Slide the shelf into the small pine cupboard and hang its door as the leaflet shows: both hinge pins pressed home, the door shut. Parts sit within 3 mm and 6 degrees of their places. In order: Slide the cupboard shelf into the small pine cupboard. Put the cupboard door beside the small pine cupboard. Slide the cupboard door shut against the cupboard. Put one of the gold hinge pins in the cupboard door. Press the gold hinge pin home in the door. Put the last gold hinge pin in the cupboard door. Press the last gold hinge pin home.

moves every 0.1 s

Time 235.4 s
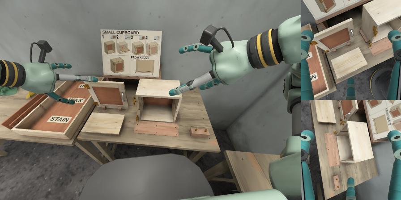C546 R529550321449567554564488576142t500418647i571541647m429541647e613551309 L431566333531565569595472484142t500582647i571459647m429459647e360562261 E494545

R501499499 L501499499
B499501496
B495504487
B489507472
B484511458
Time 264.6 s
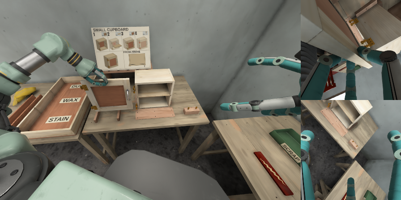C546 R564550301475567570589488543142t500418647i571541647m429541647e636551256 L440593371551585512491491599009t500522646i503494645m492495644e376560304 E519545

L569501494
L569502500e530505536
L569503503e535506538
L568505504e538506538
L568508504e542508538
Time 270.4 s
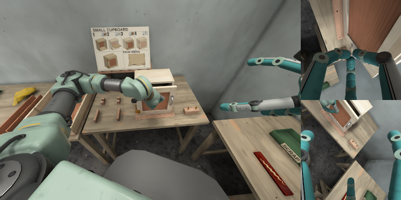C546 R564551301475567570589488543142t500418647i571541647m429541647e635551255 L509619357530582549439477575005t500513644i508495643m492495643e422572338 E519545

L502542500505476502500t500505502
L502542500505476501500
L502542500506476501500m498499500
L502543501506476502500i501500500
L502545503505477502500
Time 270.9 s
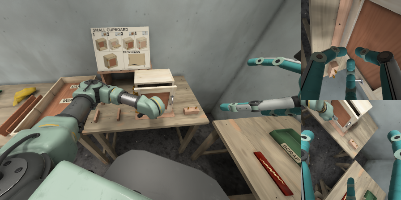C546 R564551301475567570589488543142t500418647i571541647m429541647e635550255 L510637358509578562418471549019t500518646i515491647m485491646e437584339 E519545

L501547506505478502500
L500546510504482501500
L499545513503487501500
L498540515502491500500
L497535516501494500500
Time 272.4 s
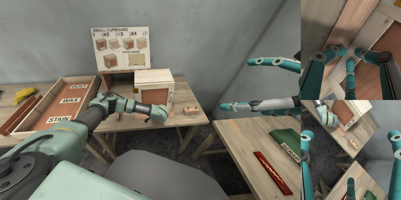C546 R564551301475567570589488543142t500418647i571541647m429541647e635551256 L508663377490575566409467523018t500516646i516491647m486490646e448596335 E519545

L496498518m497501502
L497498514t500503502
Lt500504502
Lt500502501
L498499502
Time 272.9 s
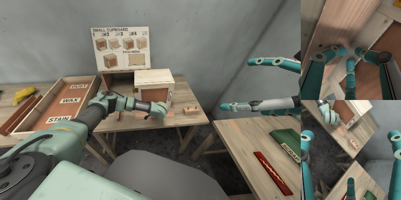C546 R564551301475567570589488543142t500418647i571541647m429541647e635551256 L508663382490575566409467523018t500517647i516491647m486491647e448595335 E519545

Lt500502500
Lm496501501
hold
L499496495t500504501i501499500m494500501
L500493484m493500501e501498501
L507487472500502500500
L517482461499506500500t500500499m498499500
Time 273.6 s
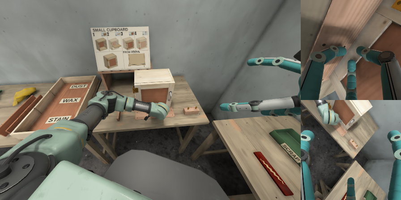C546 R564551301475567570589488543142t500418647i571541647m429541647e635551255 L508661378490575566409467524025t500521647i516490647m480491647e447595335 E519545

L528479461498512500500t500498499m502499499
L538479468498518500500
L543481477498521501500t500499500m502500500
L546482483498523501500
L546482485497524501500m501500500
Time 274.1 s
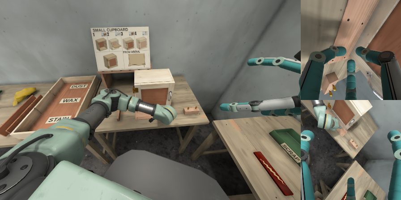C546 R564551301475567570589488543142t500418647i571541647m429541647e635550256 L523654366504576565417467545023t500519646i516490647m482490647e453592337 E519545

L546481486497524501500
L547482489497524500500e520482505
L548483493498524500500e522483504
L549485502498524500500
L551487512498524501500
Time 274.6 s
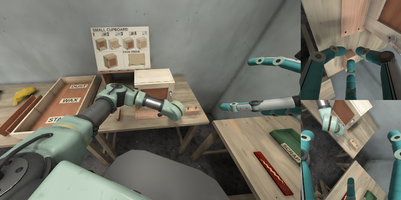C546 R564550301475567570589488543142t500418647i571541647m429541647e635550256 L544647362525579557437468571023t500519646i516490647m483490647e461586338 E519545

L551489521497523501500
L550491528498521500500
L543495530498518500500
L535502528499513500500
L525509522499509500500
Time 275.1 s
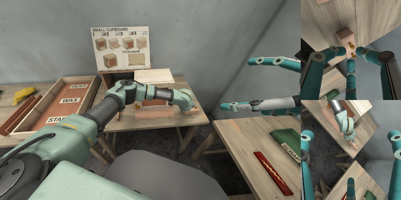C546 R564550300475567570589488543142t500418647i571541647m429541647e635550255 L564645372538581545460470587023t500519646i516490647m483490647e473581337 E519545

L516515515
L509519509
L505521506
L502519504
L501512501
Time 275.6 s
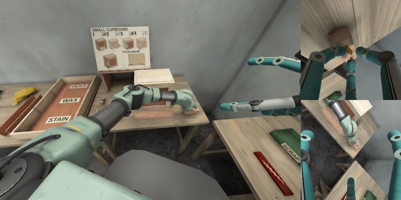C546 R564550300475567570589488543142t500418647i571541647m429541647e635550256 L569653377540581543464471589023t500519646i516490647m483490647e480586333 E519545

hold
hold
L498499499
hold
Lt500496500i496503500m504502500
L499500500t500495500i495503500
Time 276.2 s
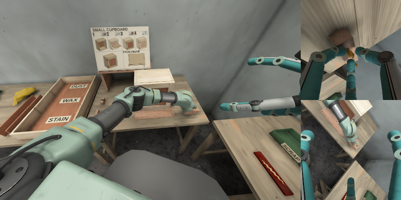C546 R564550300475567570589488543142t500418647i571541647m429541647e635550256 L570655377540581543464471589019t500517646i515491647m485491647e481587333 E519545

L500502501t500495500i495503500m505503500
L501502500t500495500i495503500m505503500
L500499500t500495500i495503500m505503500
L499486499t500499500i498501499m502501499
L499472499t500497498i495503497m505503497
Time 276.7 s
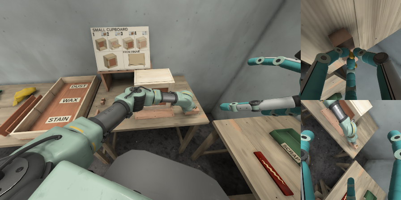C546 R564550300475567570589488543142t500418647i571541647m429541647e635550256 L570654378540581543464471589011t500514647i511494648m488493648e482587332 E519545

L499456499501500499500t500493496i490505494m509506494
L497447498i491505495
L488442493
L479441488e473463516
L467443483
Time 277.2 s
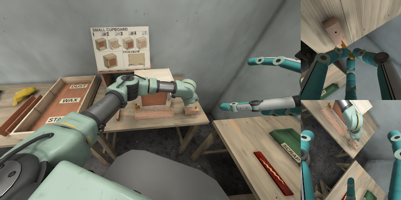C546 R564550300475567570589488543142t500418647i571541647m429541647e634550255 L566633376540580544463470588009t500513646i510494647m489494647e475576338 E519545

L459446481500501500500
L451452482499502501500
L445457485499503501500
L439463490499505501500
L436467494500506500500
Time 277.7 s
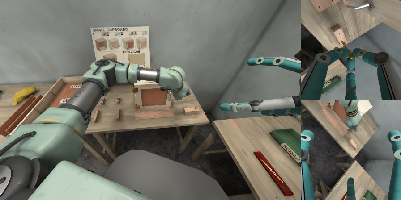C546 R564550300475567570589488543142t500418647i571541647m429541647e635550255 L546614370542581542467470590009t500513646i510494647m489494647e454562343 E519545

L433472498500507500500
L432475501500508500500
L431476502499508500500
L432477503499508500500
L432477502500508500500
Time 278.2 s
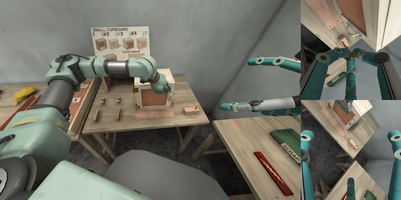C546 R564550300475567570589488543142t500418647i571541647m429541647e635550255 L519605370546581537477471593009t500513646i510494647m489494647e425556339 E519545

L432477503500508500500
L432477502500508500500
L432477503500508500500
L433478503500508500500
L434479505500508501500
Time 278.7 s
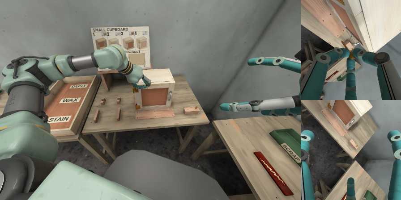C546 R564550301475567570589488543142t500418647i571541647m429541647e635550255 L491596372550580532487470595009t500513646i510494647m489494647e399554327 E519545

L438487509500506501500
L445494513500505501500
L456502516
L468505516m507506496
L481505511
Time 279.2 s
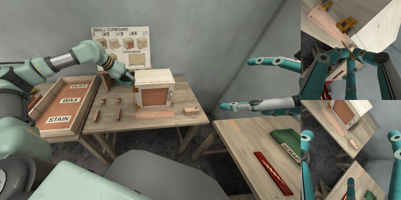C546 R564550301475567570589488543142t500418647i571541647m429541647e636550255 L472595378551581529493470595009t500513646i510494647m489494647e387556318 E519545

hold
hold
hold
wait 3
L502498499
hold
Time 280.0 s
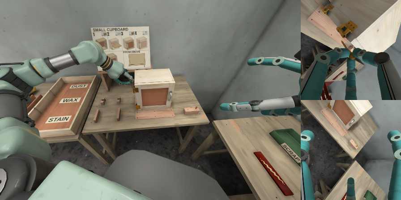C546 R564550301475567570589488543142t500418647i571541647m429541647e635550255 L471595379551581529493470595009t500513646i510494647m489494647e386556317 E519545

hold
L501498498
hold
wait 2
L500499500
L501500502
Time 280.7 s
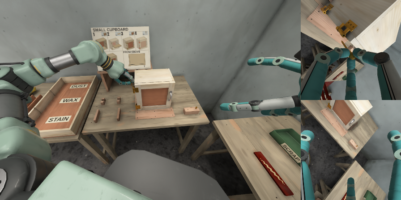C546 R564550301475567570589488543142t500418647i571541647m429541647e635550255 L471595379551581529493470595009t500513646i510494647m489494647e387556317 E519545

L501500504501500500500
L502501505
L501501505502500501500
L502502504
L501503503
